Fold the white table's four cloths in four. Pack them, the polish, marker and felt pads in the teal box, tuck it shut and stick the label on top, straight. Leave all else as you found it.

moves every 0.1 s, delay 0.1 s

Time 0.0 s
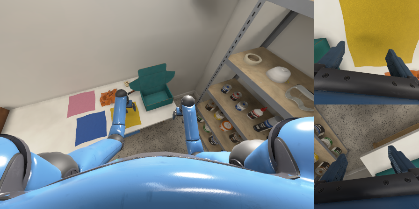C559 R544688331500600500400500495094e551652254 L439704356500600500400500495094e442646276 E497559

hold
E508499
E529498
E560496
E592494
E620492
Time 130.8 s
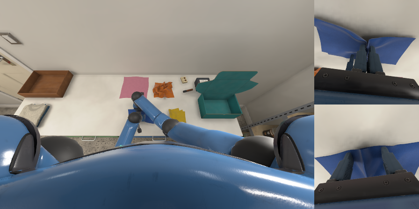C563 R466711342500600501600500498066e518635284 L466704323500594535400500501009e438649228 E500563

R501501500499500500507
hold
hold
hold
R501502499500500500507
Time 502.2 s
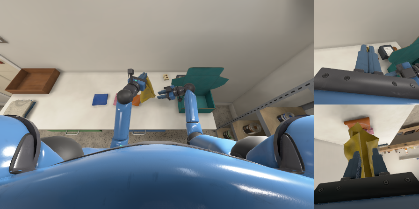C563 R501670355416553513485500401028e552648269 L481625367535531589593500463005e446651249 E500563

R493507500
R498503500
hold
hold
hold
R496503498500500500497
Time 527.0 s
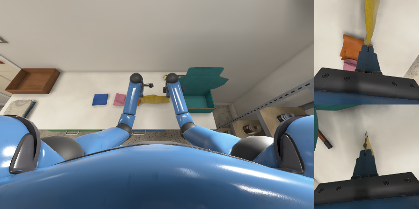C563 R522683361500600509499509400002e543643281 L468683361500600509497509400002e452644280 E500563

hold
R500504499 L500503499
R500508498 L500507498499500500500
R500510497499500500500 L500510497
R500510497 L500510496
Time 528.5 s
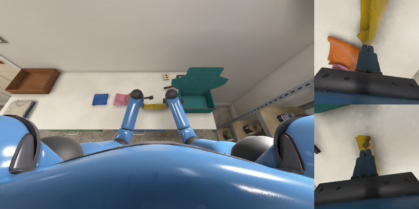C563 R522698348500598521499521402002e548650260 L468698349501598522497522402002e448650259 E500563

R500516480507500500500 L500516479507500500500
R501517480507500500500 L499517480507500500500
R500517479507500500500 L499517479507500500500
R500517479507500500500 L500517479507500500500
R500514480507500500500 L500514480507500500500
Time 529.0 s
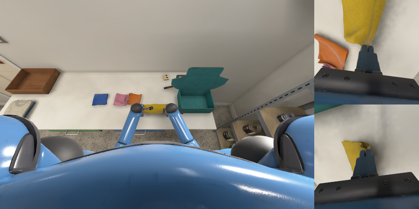C563 R522708337501594534499534406002e553651243 L468708337501594534497534406002e443651241 E500563

R500511481507500501500 L500511482506500499500
R500508483505500501500 L500508483505500499500
R500506484503500500500 L500506484503500500500
R500504486502500500500 L499504486502500500500
R500503487502500500500 L499503487502500500500
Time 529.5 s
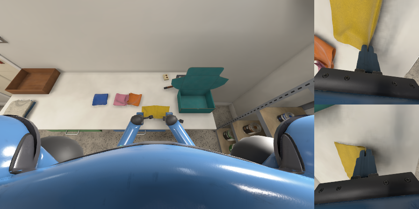C563 R522714326500590544499544410002e561650230 L467714327501590544498544410002e437649227 E500563

R500502488502500500500 L500502488503500500500
R500501490502500500500 L500501489
R501501493 L500501494
R500500498
L500500500
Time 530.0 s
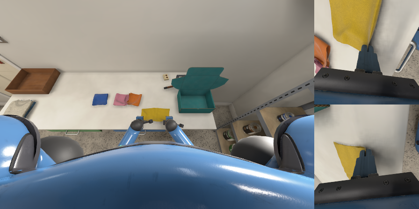C563 R522715321500588547499547412002e564649227 L467714322501588547498547412002e434647223 E500563

hold
hold
hold
hold
hold
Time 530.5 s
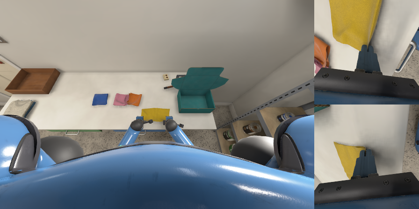C563 R522715321500588547499547412002e564649227 L467715321501588547498547412002e434647222 E500563

hold
R500500500500500500510 L500500501501500500510
R500500500500500500509 L500499500501500500509
L500499499500500500500
R500499499
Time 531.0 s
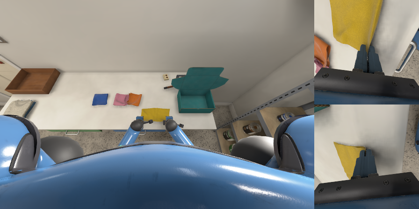C563 R522715321500588547499547412002e564649227 L467714321501588547498547412012e434647222 E500563

hold
hold
R500500500500500500511 L500500500500500500511
R500499500 L500499500
R500498499499500500512 L500498499499500500512
R500497496497500500500 L500497496497500500500
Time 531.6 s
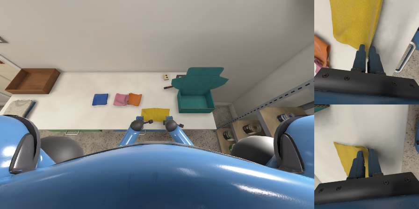C563 R522714321500588547499547412021e564649227 L467714321501588547498547412011e434647222 E500563

R500496494495500500500 L500496494495500500510
R500495492494500500500 L500495492494500500500
R500493490494500500503 L500493490493500500500
R500492489494500500500 L500492489494500500500
R500494490495500500500 L500494490495500500500
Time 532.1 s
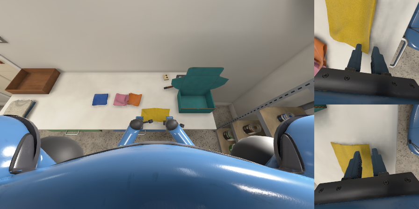C563 R522712317500592539499539408026e564649227 L467712318501592539498539408025e434647222 E500563

R500497494497500500500 L500497494
hold
hold
hold
hold
R504487500498503501503 L500489499497503501503
